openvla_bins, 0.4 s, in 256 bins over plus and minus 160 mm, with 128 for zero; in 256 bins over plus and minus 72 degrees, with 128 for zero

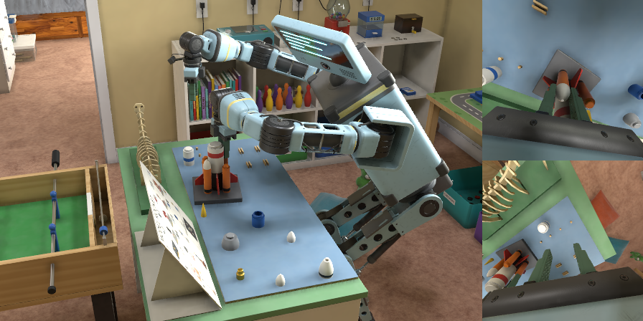R -182 -253 2167, 0 88 48, 10 -48 87, 42. L -61 -28 2009, 0 88 48, 45 42 -78, 25. Base. Camera 1096, 0 -88 -48

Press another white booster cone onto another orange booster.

128 128 128 128 128 128 98 128 132 130 128 128 128 98 128 128 128
